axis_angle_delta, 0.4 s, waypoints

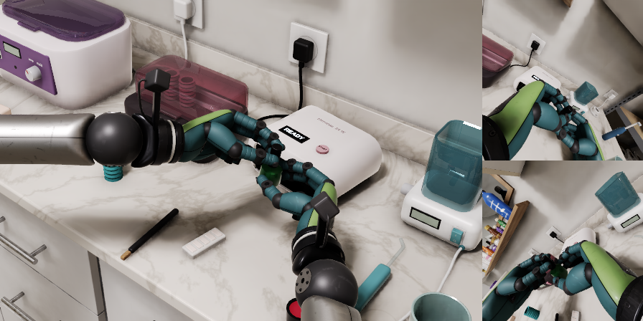R 627 78 141, 15 99 -7, 99 -15 0, 22, tips 17 26 124, 25 64 125, 6 63 125, -10 43 56, -22 42 51. L 628 88 178, 38 -87 -31, -91 -40 3, 9, tips 16 -32 125, 23 -56 125, 6 -56 123, -10 -43 56, -22 -42 51. Camera 21 -349 709, 63 51 -59, 64 -77 2

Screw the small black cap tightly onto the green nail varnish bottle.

right position: 0.0 0.0 0.0; rotation: -0.23 0.10 0.97 0.3; gripper: 0.7; thumb: 0.1 2.8 -1.0; index: -0.3 -1.3 -0.4; middle: 0.0 -0.7 -0.3; ring: 0.0 0.0 0.0; little: 0.1 0.0 0.0
left position: 0.1 0.0 0.0; rotation: -0.05 0.11 -0.99 6.2; gripper: 0.0; thumb: 0.0 -2.4 -0.9; index: -0.1 0.9 -0.3; middle: 0.0 0.4 -0.1; ring: 0.0 0.0 0.0; little: 0.1 0.0 0.0
